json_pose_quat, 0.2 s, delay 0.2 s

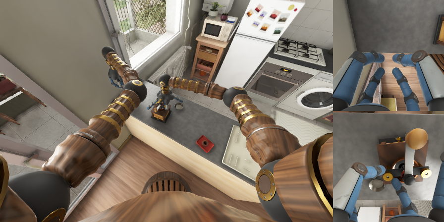R 702 -19 1070, 0 0 -100, 98 21 0, 29, tips 0 -24 179, 146 0 157, 0 24 179, -146 0 157. L 856 338 1171, 0 0 -100, 22 -98 0, 34, tips 0 27 178, 27 0 178, 0 -27 179, -27 0 179. Base. Camera 113 -3 1866, 56 -2 -83, -4 -100 0
{"right": {"position": [0.702, -0.019, 1.070], "rotation": [0.001, -0.628, -0.778, 0.000], "gripper": 0.029, "thumb": [0.000, -0.024, 0.179], "index": [0.146, 0.000, 0.157], "middle": [0.000, 0.024, 0.179], "ring": [-0.146, 0.000, 0.157]}, "left": {"position": [0.856, 0.338, 1.171], "rotation": [0.000, 0.994, 0.109, 0.001], "gripper": 0.034, "thumb": [0.000, 0.027, 0.178], "index": [0.027, 0.000, 0.178], "middle": [0.000, -0.027, 0.179], "ring": [-0.027, 0.000, 0.179]}, "base": [0.000, 0.000, 0.000]}

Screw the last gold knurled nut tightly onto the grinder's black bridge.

{"right": {"position": [0.701, -0.020, 1.069], "rotation": [0.001, -0.623, -0.782, -0.001], "gripper": 0.026, "thumb": [0.000, -0.022, 0.179], "index": [0.147, 0.000, 0.157], "middle": [0.000, 0.022, 0.179]}, "left": {"position": [0.855, 0.337, 1.172], "middle": [0.000, -0.028, 0.179], "ring": [-0.028, 0.000, 0.179]}}
